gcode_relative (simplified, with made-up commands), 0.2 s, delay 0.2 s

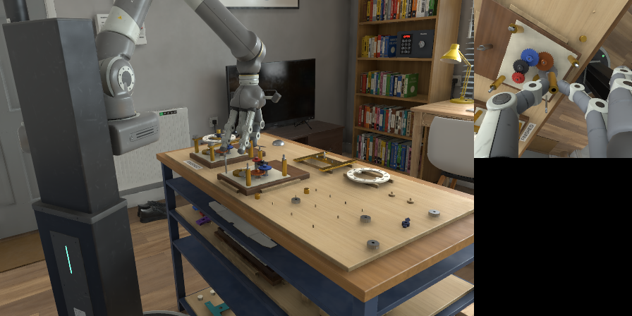R 320 -301 163, -5 -1 -100, -100 8 5, 9, tips 0 -17 176, 30 102 174, 0 15 178, -30 105 172. Base. Camera -692 -810 461, 84 46 -30, 47 -88 -5

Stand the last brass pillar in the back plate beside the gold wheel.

G91 G1 X5.7 Y33.5 Z2.0 A0.0 B0.0 C0.0 S0.0
